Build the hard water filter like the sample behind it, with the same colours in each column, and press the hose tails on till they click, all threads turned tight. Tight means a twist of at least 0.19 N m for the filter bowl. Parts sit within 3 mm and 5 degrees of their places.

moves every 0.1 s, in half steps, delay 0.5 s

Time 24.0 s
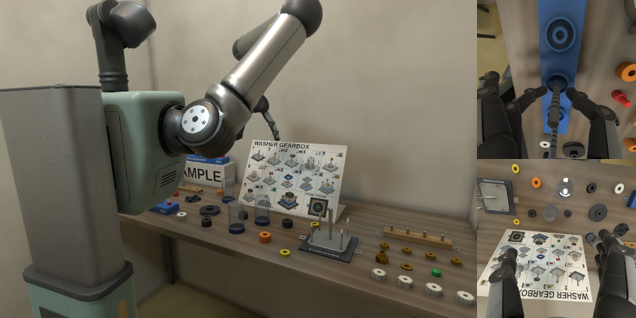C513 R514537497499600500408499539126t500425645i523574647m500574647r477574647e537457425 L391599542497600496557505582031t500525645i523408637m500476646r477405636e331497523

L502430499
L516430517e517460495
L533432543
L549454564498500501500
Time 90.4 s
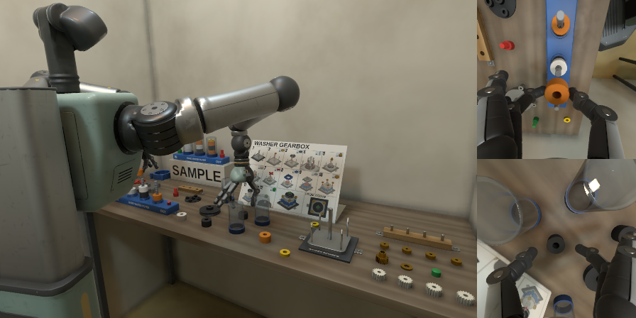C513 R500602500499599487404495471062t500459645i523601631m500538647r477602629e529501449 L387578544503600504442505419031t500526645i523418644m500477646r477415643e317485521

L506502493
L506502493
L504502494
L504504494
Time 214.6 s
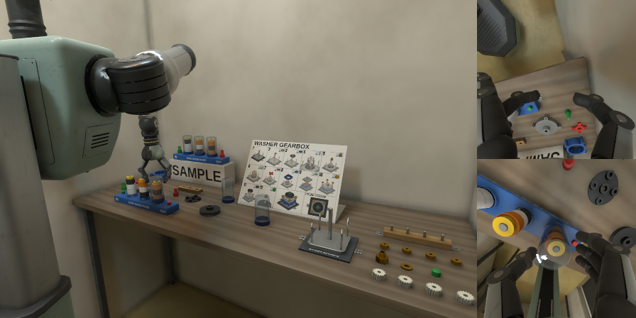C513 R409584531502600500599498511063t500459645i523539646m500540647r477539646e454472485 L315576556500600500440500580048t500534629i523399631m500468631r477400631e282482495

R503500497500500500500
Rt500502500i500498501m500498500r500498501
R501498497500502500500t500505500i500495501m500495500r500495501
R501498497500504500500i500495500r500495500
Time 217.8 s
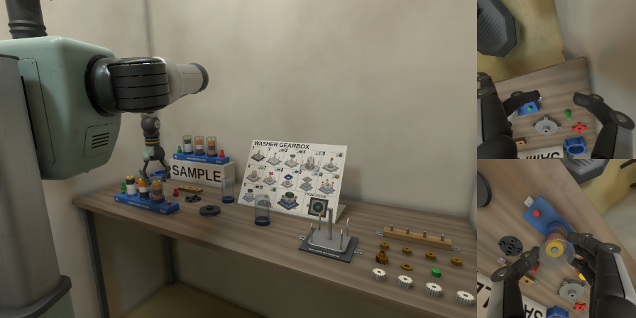C513 R409584531498600499402498481049t500467645i523526646m500534647r477525646e463486487 L315577556500600500440500580048t500534629i523399631m500468631r477400631e282483495

R501500497502608499500t500507498e494512502
R504500498500602500500m500488498e494508502
R504500498500562500500t500509498m500487498r500498500
R504500498500522500500t500510498i500497499
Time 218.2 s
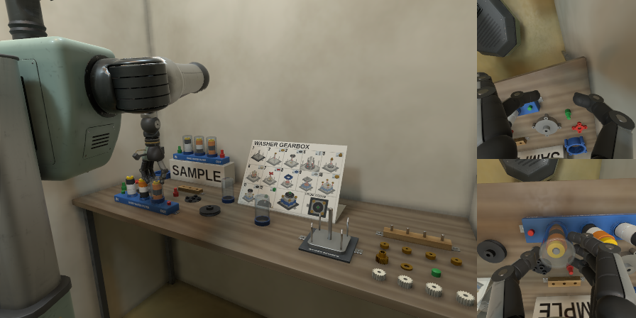C513 R409584531498600501419498559049t500467645i523526646m500534647r477526645e464486486 L315576556500600500440500580048t500534629i523399631m500468631r477400631e282483495

Rt500512498i500497499m500487498
hold
Rt500509499i500498500m500491499
R503500497500498500500t500503500i500499500m500497500r500499500
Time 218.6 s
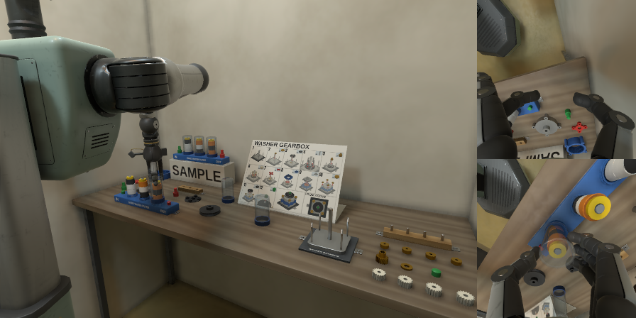C513 R409584531499600502486498599050t500466645i523526646m500534647r477526646e463487487 L315576556500600500440500580048t500534629i523399631m500468631r477400631e282482495

R503500497500496500500t500499500i500501500m500501500r500501500
R504500498500488500500
R504500498500476500500t500499500i500501500m500501500r500502500
R501498497500446500500t500499500i500501500m500501500r500502500e489482500
R500498496500414500500t500497500i500503500m500503500r500504500
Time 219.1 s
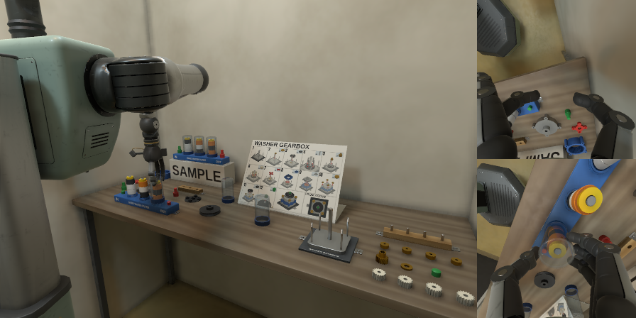C513 R409584531499600502495498600049t500466645i523526646m500533647r477525646e463487487 L315576556500600500440500580048t500534629i523399631m500468631r477400631e282482495

R500498496500400500500t500493499i500509500m500506499r500509500
R503498497500398500500t500494500i500512501m500506500r500511501e482472499
R504496498498398501500t500497500i500509501m500503500
R501496497498398501500m500499500
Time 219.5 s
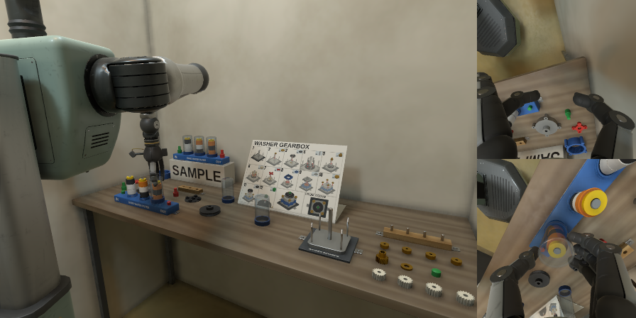C513 R409584531499600502481498598053t500464645i523527646m500535647r477526646e463486487 L315576556500600500440500580048t500534629i523399631m500468631r477400631e282482495

R501498497500400500500i500501500m500499500
R502498499500400500500m500499500r500501500e475474497
R501498497498400501500r500501500e478482499
R501498497498398501500
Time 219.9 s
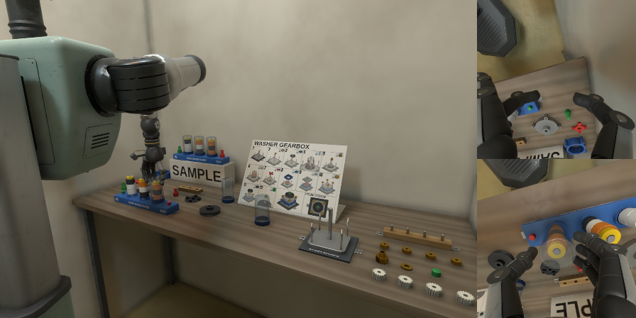C513 R409584531498600501419498559064t500459645i523537646m500540647r477535646e461480486 L315576556500600500440500580048t500534629i523399631m500468631r477400631e282483495

R501498497500398500500e490502502
R504498498500398500500e495512504
R503500497500400500500e493508503
R501498497500398500500e488506503
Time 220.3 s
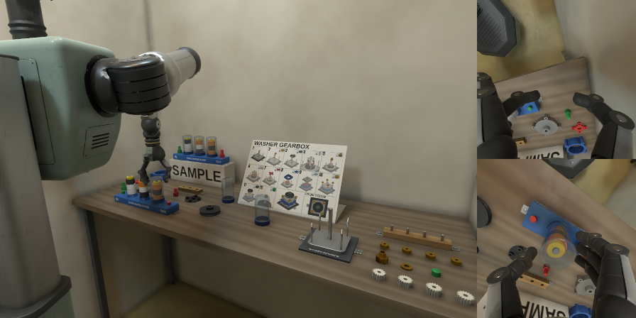C513 R409584531498600499401498485063t500459645i523539647m500539647r477538647e458474485 L315576556500600500440500580048t500534629i523399631m500468631r477400631e282483495

R501498497500398500500e490506502
R501498497498400501500e487500501
R501498497500398500500e487498501
R501498497500398500500e493508503
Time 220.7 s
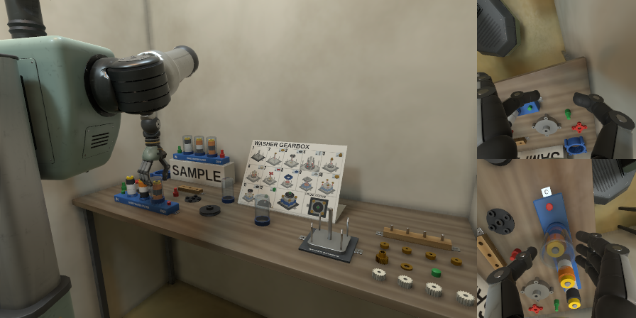C513 R409584531499600498439498420063t500459645i523539647m500539647r477538647e456473486 L315576556500600500440500580048t500534629i523399631m500468631r477400631e282482495

R502498495499398498500e494508502
R503498497500398500500e492502501
R501498497498396501500e494502500
R501498497498398501500e494506502
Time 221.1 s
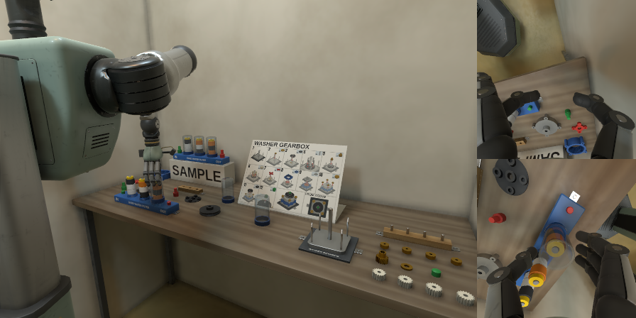C513 R409584531500600498512498401063t500459645i523539647m500539647r477539647e454473486 L315576556500600500440500580048t500534629i523399631m500468631r477400631e282483495

R501498497500398500500e494498500
R503498497500398500500e496502502
R501498497500396500500e501506502
R501500497498396501500e498502501
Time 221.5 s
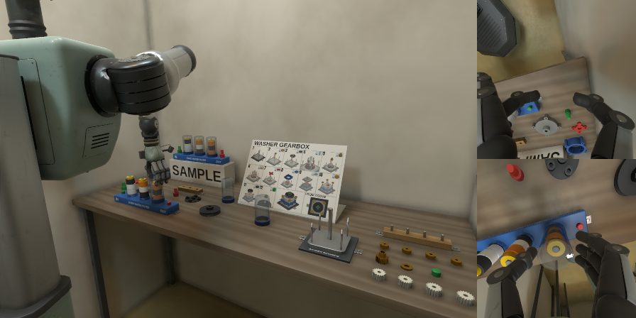C513 R409584531502600499578498438063t500459645i523539647m500539647r477539647e454473486 L315576556500600500440500580048t500534629i523399631m500468631r477400631e282483495

R503500497498398501500
R501498497500406500500
R501496497500442500500
R503498497500480500500
